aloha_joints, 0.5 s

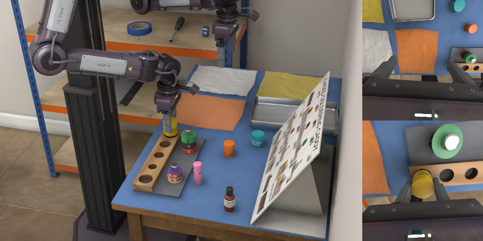R joints -20 21 -39 103 -10 -74 49, 229 -82 848, 0 0 -100, 8 -100 0, 44. L joints -12 0 -17 118 -13 -107 29, 359 107 1024, 0 0 -100, 0 -100 0, 110. Torso joints 945. Base. Camera 809 -1360 1755, -33 78 -54, 93 37 -4
[-0.209, -0.008, -0.293, 2.060, -0.231, -1.870, 0.507, 1.00, -0.349, 0.373, -0.687, 1.802, -0.176, -1.296, 0.850, 0.40, 0.945, 0.000, 0.000, 0.000]

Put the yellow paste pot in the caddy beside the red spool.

[-0.208, -0.009, -0.293, 2.060, -0.231, -1.870, 0.506, 1.00, -0.344, 0.373, -0.694, 1.786, -0.171, -1.284, 0.850, 0.38, 0.945, 0.000, 0.000, 0.000]
